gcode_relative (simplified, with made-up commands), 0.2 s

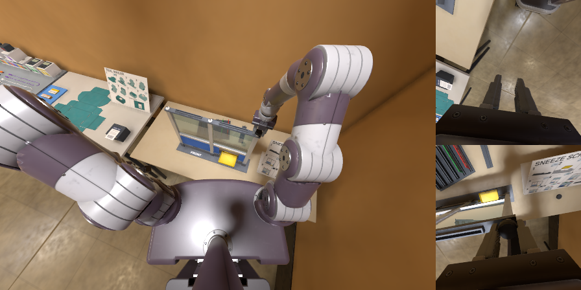R 403 -204 1218, -1 0 -100, -35 -94 0, 35. L 172 383 1183, 3 22 -98, -100 -1 -4, 28. Base. Head 0 62. Camera 6 1 1827, 47 0 -88, 0 -100 0

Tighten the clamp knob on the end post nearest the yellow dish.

T1 G91 G1 X0.0 Y0.0 Z0.0 A-0.1 B0.1 C-21.0 S27.8
